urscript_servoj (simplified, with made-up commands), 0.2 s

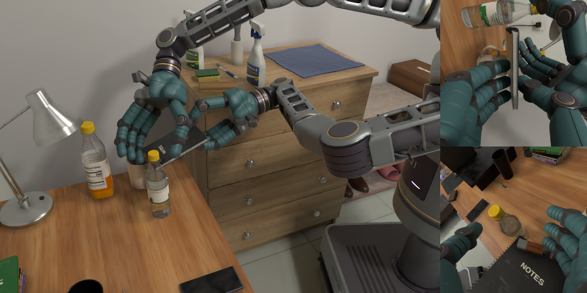R joints 1 71 -8 45 45 64 10, 966 34 191, 14 78 -61, 85 -41 -33, 129, tips 0 -80 232, 37 77 234, 0 77 234, -37 77 234. L joints 12 107 63 89 -7 -107 94, 870 -109 166, 90 38 -19, 22 -2 98, 6, tips 0 17 231, 37 -18 234, 0 -17 234, -37 -17 234. Torso joints 31. Camera 793 871 767, -2 -83 -56, -100 3 -1
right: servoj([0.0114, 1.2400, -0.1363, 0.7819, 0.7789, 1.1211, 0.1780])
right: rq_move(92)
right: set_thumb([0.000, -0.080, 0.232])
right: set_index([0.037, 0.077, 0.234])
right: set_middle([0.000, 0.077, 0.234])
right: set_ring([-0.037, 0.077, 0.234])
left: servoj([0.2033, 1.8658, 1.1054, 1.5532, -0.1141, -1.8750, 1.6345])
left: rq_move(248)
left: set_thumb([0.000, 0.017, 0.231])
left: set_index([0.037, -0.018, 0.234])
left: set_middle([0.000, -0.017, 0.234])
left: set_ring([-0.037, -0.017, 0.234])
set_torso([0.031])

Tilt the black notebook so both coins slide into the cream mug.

right: rq_move(91)
right: set_index([0.037, 0.078, 0.234])
right: set_middle([0.000, 0.078, 0.234])
right: set_ring([-0.037, 0.078, 0.234])
left: servoj([0.2008, 1.8645, 1.1080, 1.5530, -0.1103, -1.8763, 1.6294])
left: rq_move(255)
left: set_thumb([0.000, -0.003, 0.223])
left: set_index([0.037, -0.004, 0.228])
left: set_middle([0.000, -0.001, 0.227])
left: set_ring([-0.037, -0.007, 0.230])
